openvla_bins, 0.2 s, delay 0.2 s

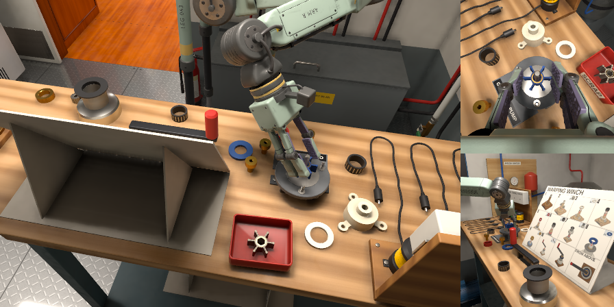R 145 11 653, 48 82 31, -64 57 -50, 47. Base. Camera 587, 2 -64 -77

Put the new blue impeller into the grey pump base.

128 131 132 128 128 128 83 128 128 128
